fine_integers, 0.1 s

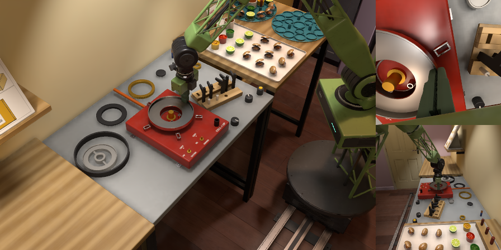R 799 83 896, 0 0 -100, -65 -76 1, 2. Base. Camera 847 1260 1998, -3 -69 -72, -100 5 0
79930,8329,89553,29414,-10900,-53,166,0,0,0

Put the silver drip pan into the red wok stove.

79912,8419,88753,29541,-10950,170,0,-1,3,-1
